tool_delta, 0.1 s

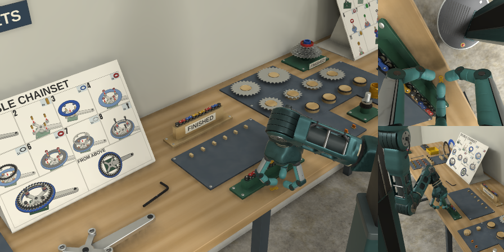R 212 835 955, 0 100 0, -33 0 -95, 21, tips 0 -21 136, 15 9 135, -15 9 136. Base. Camera 843, -2 56 83, 100 3 0

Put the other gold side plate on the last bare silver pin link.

R500500501500500500502t500502501i502501501m498501500 B500500500
